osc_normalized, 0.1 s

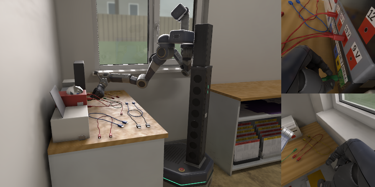R 364 -96 1044, -10 73 -68, 99 13 0, 19, tips 15 23 125, 15 71 125, 6 43 74, -10 40 66, -21 39 59. L 538 508 803, 39 65 -65, 88 -46 7, 0, tips 13 -38 123, 16 -58 125, 7 -45 62, -10 -43 56, -22 -42 51. Base. Camera -555 1438 1175, 55 -80 -23, -82 -57 0

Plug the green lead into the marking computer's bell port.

[0.000, 0.000, 0.000, 0.000, 0.000, 0.000, 0.60, 0.000, 0.000, 0.000, 0.000, 0.000, 0.000, 0.000, 0.000, 0.000, 0.000, 0.000, 0.000, 0.000, 0.000, 0.000, 0.010, 0.005, 0.004, -0.004, -0.005, 0.009, 1.00, 0.000, 0.000, 0.000, 0.000, 0.000, 0.000, 0.000, 0.000, 0.000, 0.000, 0.000, 0.000, 0.000, 0.000, 0.000, 0.000, 0.000, 0.000]
